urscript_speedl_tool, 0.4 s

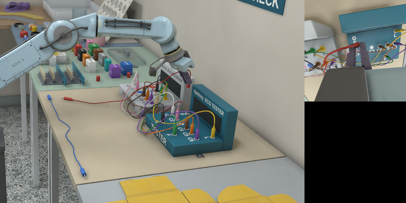R 156 493 1471, 50 86 4, 38 -18 -91, 11. Base. Camera 659, 3 37 93, 100 -8 0

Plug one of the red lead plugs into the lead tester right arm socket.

speedl(in_tool([-0.063, -0.026, 0.129, 0.07, 0.32, 0.54]), a=5)
rq_move(254)
set_base([0.000, 0.000, 0.000])
